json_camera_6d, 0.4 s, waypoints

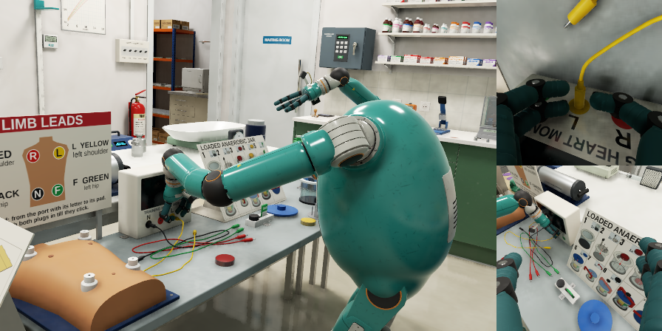R 128 -212 1664, -88 47 -4, -16 -22 96, 126, tips 0 -75 146, 12 74 147, -12 74 147. L -241 175 1536, -6 82 57, -59 43 -68, 20, tips 0 19 129, 12 -18 130, -12 -17 130. Base. Camera 558, 6 -98 -21
{"right": {"position": [0.128, -0.212, 1.664], "rotation": [-0.444, -0.855, -0.268, -0.162, -0.218, 0.962], "gripper": 0.126, "thumb": [0.000, -0.075, 0.146], "index": [0.012, 0.074, 0.147], "middle": [-0.012, 0.074, 0.147]}, "left": {"position": [-0.241, 0.175, 1.536], "rotation": [0.805, 0.374, -0.462, -0.591, 0.430, -0.682], "gripper": 0.020, "thumb": [0.000, 0.019, 0.129], "index": [0.012, -0.018, 0.130], "middle": [-0.012, -0.017, 0.130]}, "base": [0.000, 0.000, 0.000]}

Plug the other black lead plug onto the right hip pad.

{"right": {"position": [0.128, -0.213, 1.664], "rotation": [-0.444, -0.855, -0.269, -0.162, -0.218, 0.962], "gripper": 0.126, "thumb": [0.000, -0.075, 0.146], "index": [0.012, 0.074, 0.147], "middle": [-0.012, 0.074, 0.147]}, "left": {"position": [-0.247, 0.127, 1.491], "rotation": [0.909, 0.309, -0.278, -0.397, 0.444, -0.803], "gripper": 0.019, "thumb": [0.000, 0.018, 0.129], "index": [0.012, -0.018, 0.131], "middle": [-0.012, -0.017, 0.130]}, "base": [0.000, 0.000, 0.000]}
